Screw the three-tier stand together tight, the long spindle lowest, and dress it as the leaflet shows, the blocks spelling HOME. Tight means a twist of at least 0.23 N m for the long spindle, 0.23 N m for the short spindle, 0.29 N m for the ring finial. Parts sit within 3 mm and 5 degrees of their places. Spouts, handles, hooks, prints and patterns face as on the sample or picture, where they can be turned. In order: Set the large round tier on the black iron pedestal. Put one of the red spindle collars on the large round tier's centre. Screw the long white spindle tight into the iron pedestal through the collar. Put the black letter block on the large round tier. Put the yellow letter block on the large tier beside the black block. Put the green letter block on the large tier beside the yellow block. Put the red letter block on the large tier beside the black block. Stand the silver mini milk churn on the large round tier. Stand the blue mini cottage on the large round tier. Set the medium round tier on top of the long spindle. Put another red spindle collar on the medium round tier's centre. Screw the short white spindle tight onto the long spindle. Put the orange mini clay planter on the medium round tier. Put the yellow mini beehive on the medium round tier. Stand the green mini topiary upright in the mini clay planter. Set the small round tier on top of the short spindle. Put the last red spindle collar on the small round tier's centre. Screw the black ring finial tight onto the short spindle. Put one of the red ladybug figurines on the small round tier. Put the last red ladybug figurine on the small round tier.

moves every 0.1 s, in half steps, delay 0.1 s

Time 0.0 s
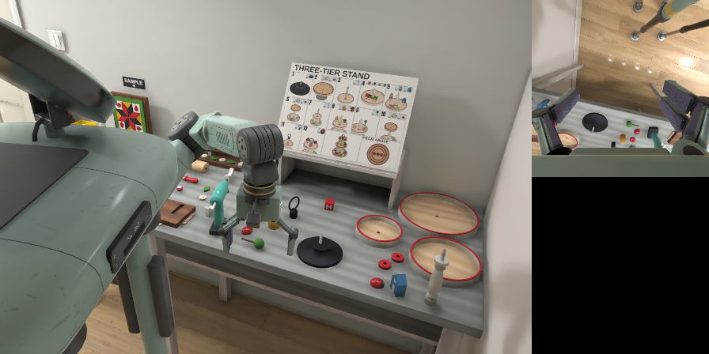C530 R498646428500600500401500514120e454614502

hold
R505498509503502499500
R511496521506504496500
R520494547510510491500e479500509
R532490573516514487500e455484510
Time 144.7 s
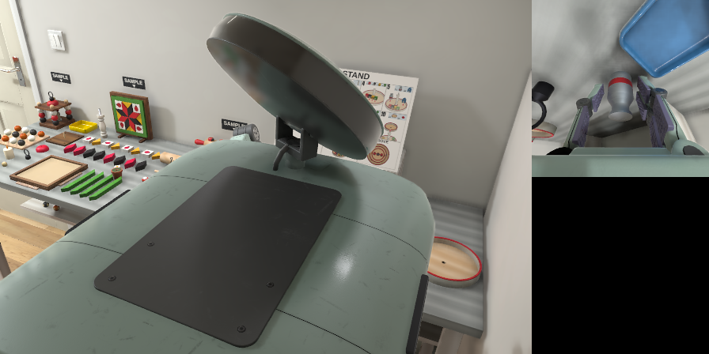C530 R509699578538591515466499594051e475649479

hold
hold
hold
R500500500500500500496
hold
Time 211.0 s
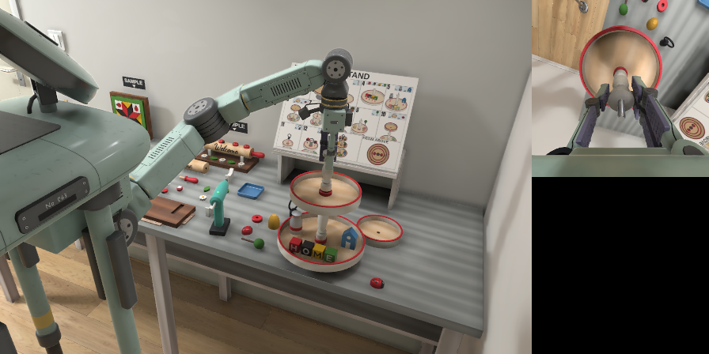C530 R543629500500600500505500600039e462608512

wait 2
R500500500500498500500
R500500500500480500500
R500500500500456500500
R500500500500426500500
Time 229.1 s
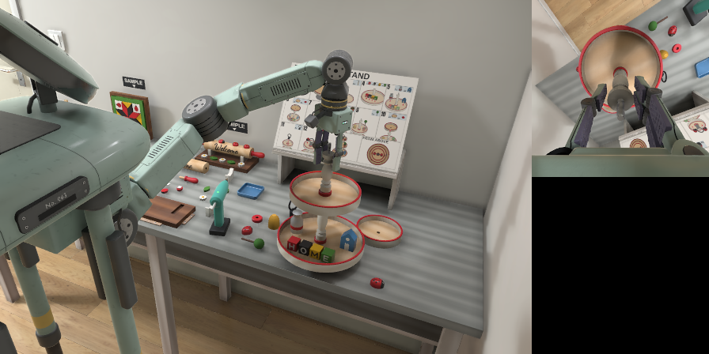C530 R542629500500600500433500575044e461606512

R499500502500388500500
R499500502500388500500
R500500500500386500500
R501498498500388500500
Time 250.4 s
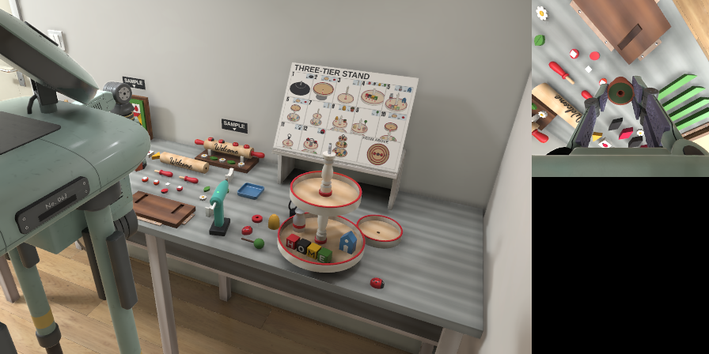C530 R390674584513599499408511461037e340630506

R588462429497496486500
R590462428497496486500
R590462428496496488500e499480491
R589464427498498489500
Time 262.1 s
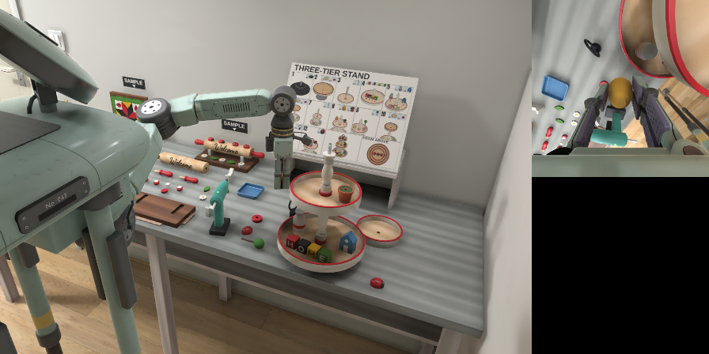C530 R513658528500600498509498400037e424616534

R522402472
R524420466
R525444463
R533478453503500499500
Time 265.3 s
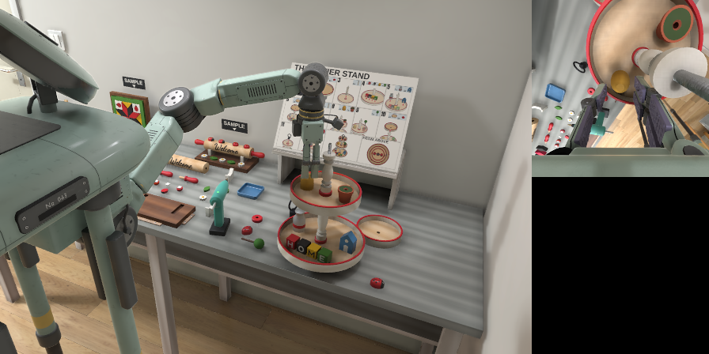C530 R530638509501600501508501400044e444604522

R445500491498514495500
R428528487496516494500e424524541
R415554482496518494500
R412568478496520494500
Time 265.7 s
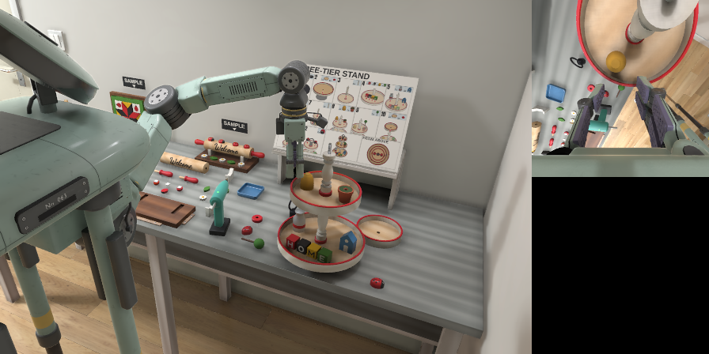C530 R518639507506600499497499400051e434604526

R413574487497522492500
R418580500497522492500
R432590508497522492500
R451600511498524493500
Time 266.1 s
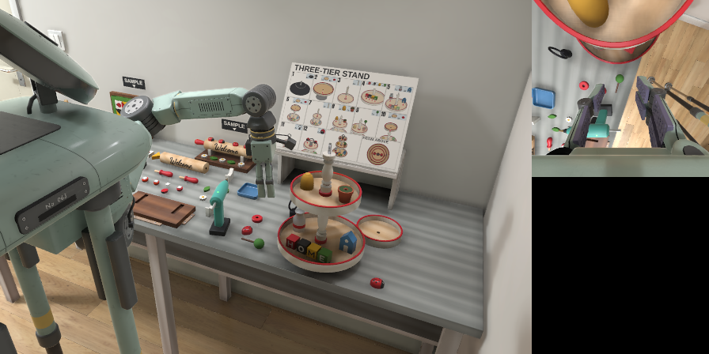C530 R501655505511599496483498402051e414615535

R469610507499524491500
R481612505499522491500
R489604502499520491500
R496588500500518494500
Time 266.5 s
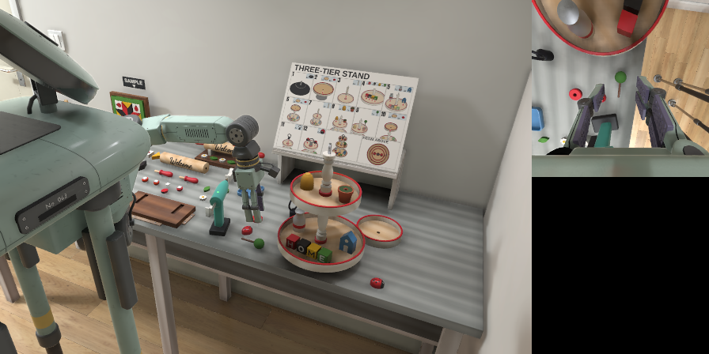C530 R495677506517598493467499406051e402631539

R498562499501512496500
R500540500501508498500e492532503
R499518502
R500506500
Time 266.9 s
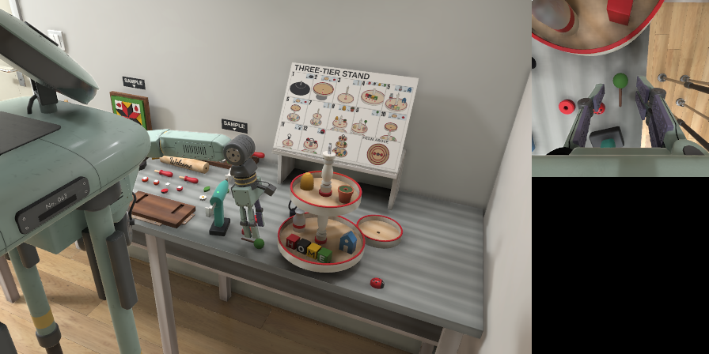C530 R495689506519598492459501409051e399640540

hold
hold
hold
R502512501498500499500
R505526498498498499500
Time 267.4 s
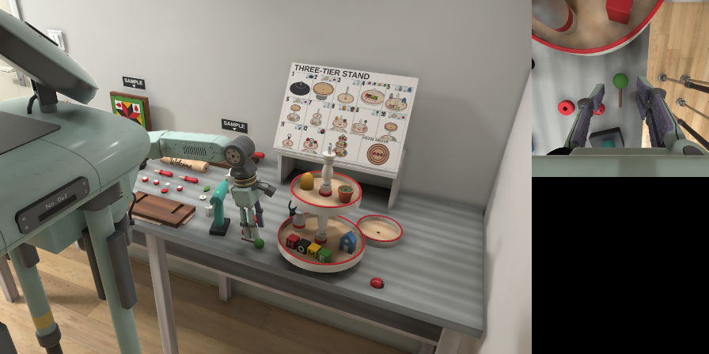C530 R495689506519598492459501409051e399641540

R508542497498498499500
R510550495
R508544497
R505530498
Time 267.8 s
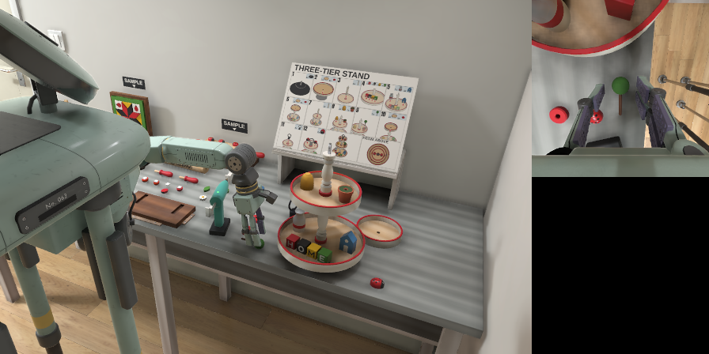C530 R496696506519598491460500408051e399645541

R503514499
hold
hold
R500498500500500500477
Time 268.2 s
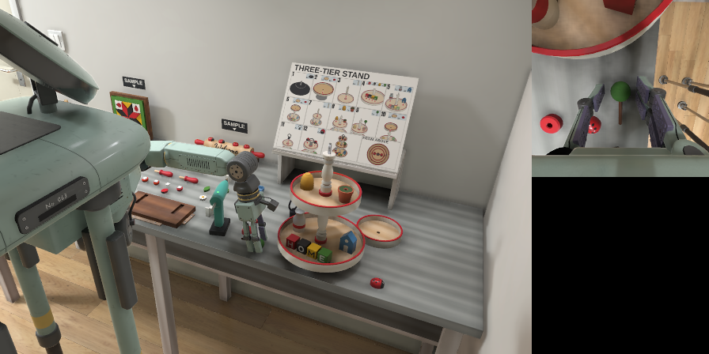C530 R497700506519598491460500408051e400647541

hold
hold
hold
hold
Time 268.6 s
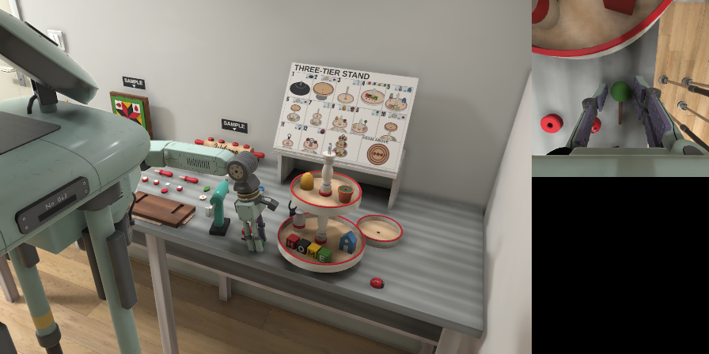C530 R497700506519598491460500408037e400647541

hold
hold
hold
R497484501
R492468503
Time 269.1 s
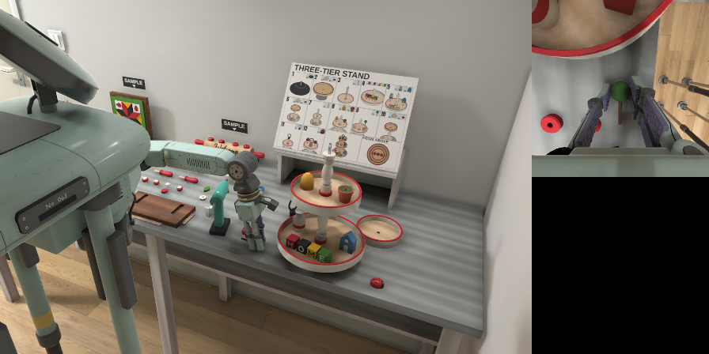C530 R497700505519598491460500408030e400647541

R491458505504494500500
R491456505511486500500
R494456504517478500500
R494456504522472498500
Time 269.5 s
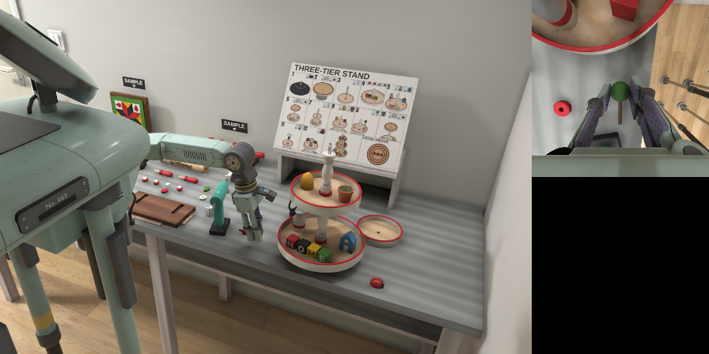C530 R495692507520598497466504406030e399641540

R495456502523468496500
R496456500524468494500
R497456501524468494500
R497456501524468492500
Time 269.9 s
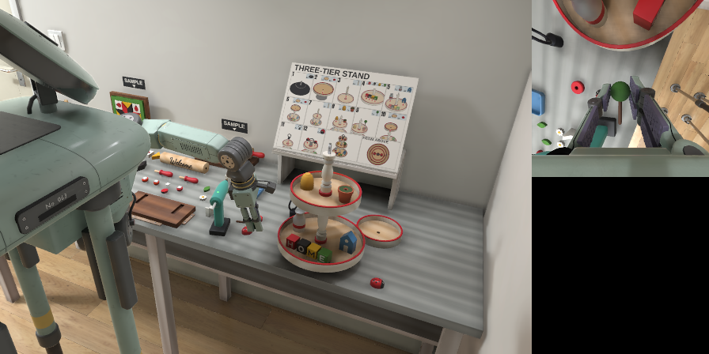C530 R494682507521596518488521403030e401629539

R498458499523470490500e525450486
R498456499524470488500
R498458499522470487500
R498456499523470485500
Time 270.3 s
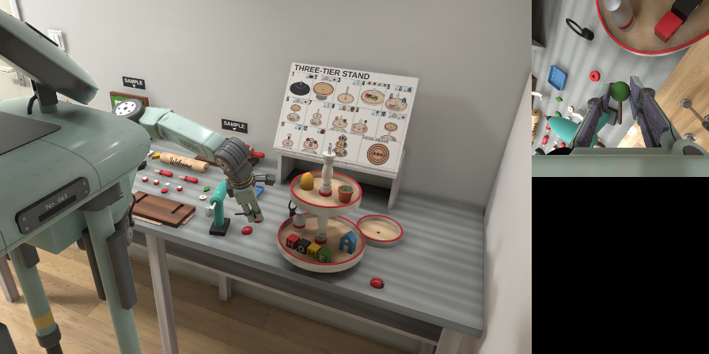C530 R494673507522590539511537408030e406618536

R498456499524470483500e536474490
R498456499524472483500e541488495
R498456499524472482500e539476487
R496458499525474480500e532458478
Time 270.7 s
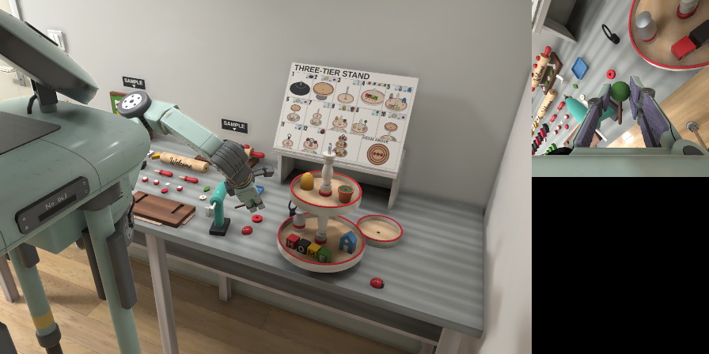C530 R494664507522579557534549420030e413611533

R496466499523478481500
R498478499517482483500
R500490500513488488500
R500496500509492493500
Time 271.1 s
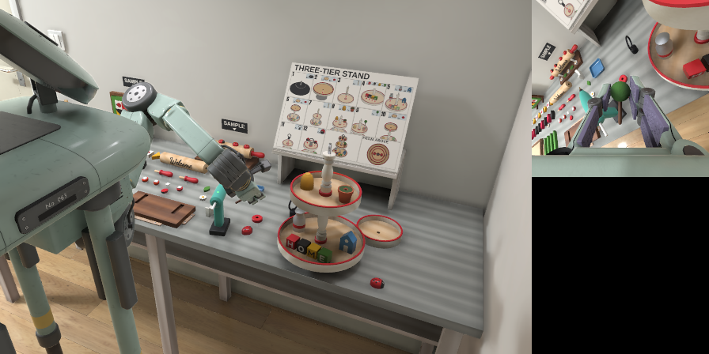C530 R493658507522567571552553433030e418603529

R500500500503496497500
hold
hold
hold
B496500500
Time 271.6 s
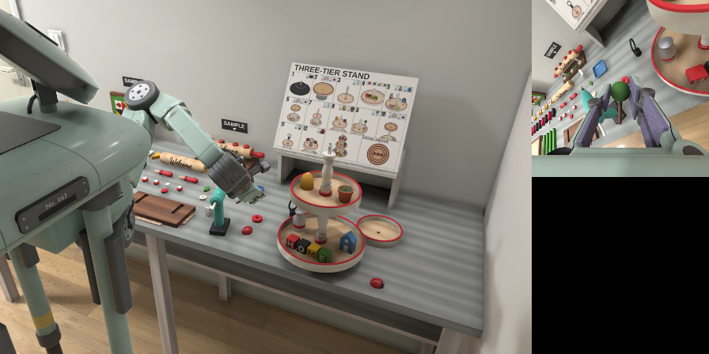C530 R493658507522564573555554436030e420602528

B483500500
B467500500
B454500501
B451500501
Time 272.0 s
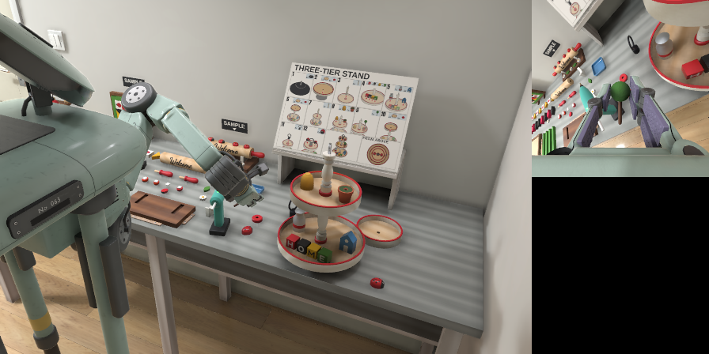C530 R491659502522565573555554436030e418602523

B458500500
B473500500
hold
hold
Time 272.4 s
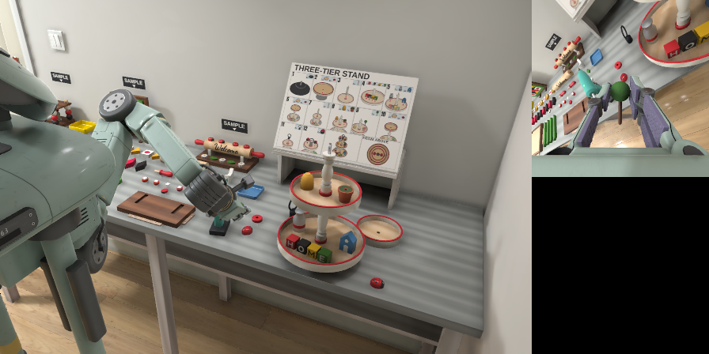C530 R483658485522564574555554436030e410602507

hold
hold
hold
hold
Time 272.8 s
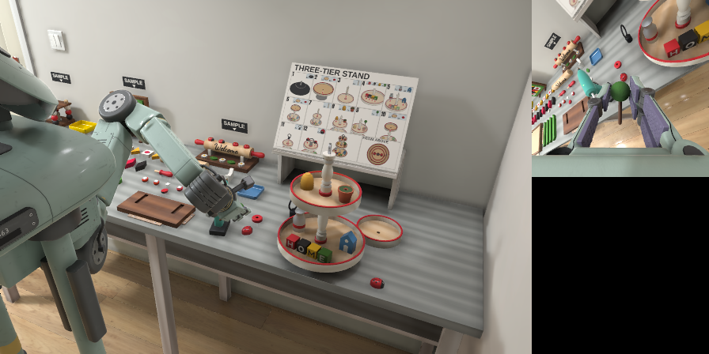C530 R483658486522564573555554436030e410602507

hold
R511492498501498496500
R527480498504498491500
R550464498507496481500
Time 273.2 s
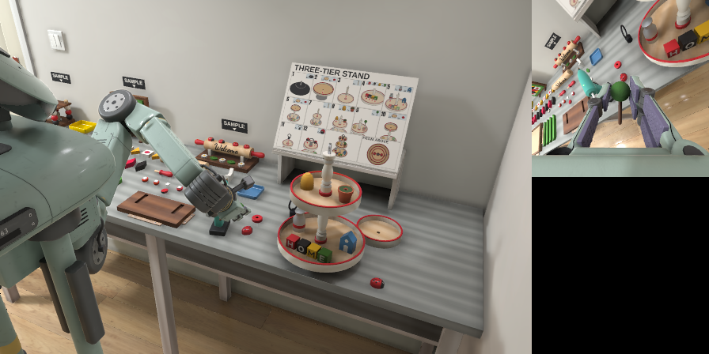C530 R484658486522564574556554437030e411602507

R570448497508494473500e543486483
R581440495511494468500e559510491
R588436494511494466500e564512491
R590438495511494466500
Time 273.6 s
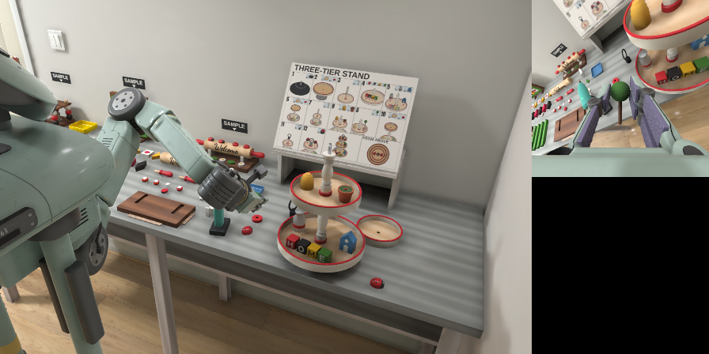C530 R497648485529556578567547442030e420600504

R594436496513492466500
R593440498514490469500e567486462
R598442502518488471500e580510467
R597452506521484474500e587518463
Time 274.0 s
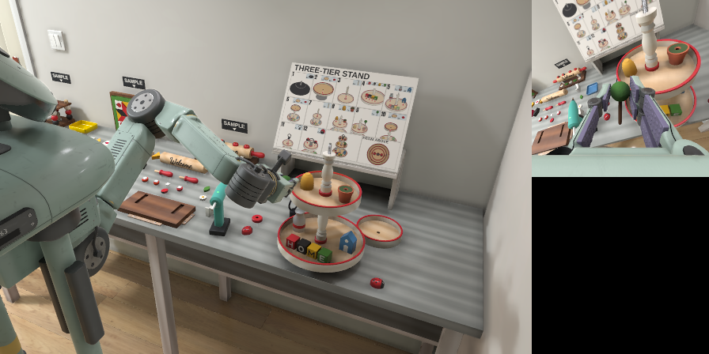C530 R516635484535541584579534450030e433598498

R597456510522482476500
R594452511524484477500
R586448512525486475500
R577442513524492473500
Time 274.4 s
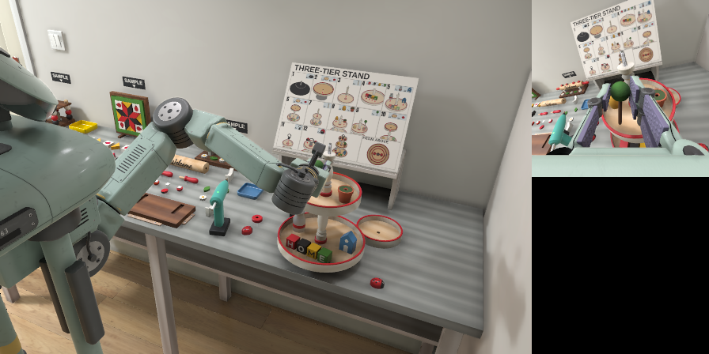C530 R535625486529523593590526465030e450601489

R566446513522496472500
R549460511519498473500
R538486508518498477500
R527518508519496479500
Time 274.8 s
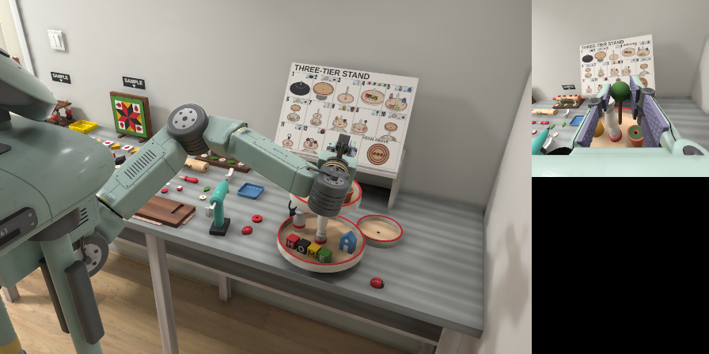C530 R549615488526504596596513473030e459601480

R521542506521492480500e538534480
R514558503521490485500e537520465
R509560499520492488500e534502451
R502548501514494491500e526494454
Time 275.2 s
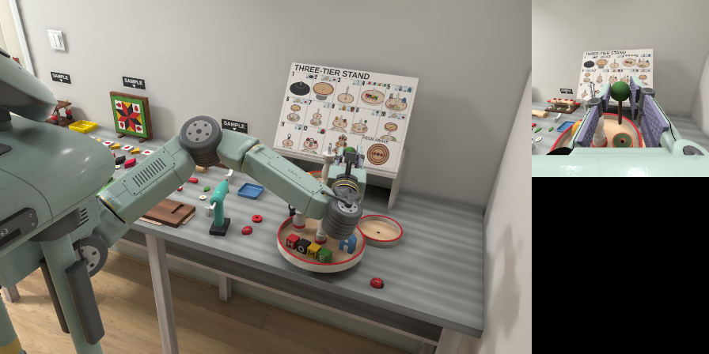C530 R554622489521487597598503479030e466607475

R500532500507496494500e517496468
R497516501e508498486
R500506500500498500500
R500500500500500500500
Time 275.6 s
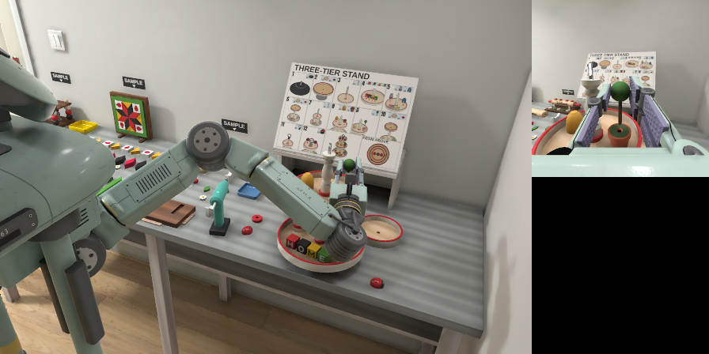C530 R554629489517480596598500483030e470606468

hold
hold
R500504500
R500510500497500501500
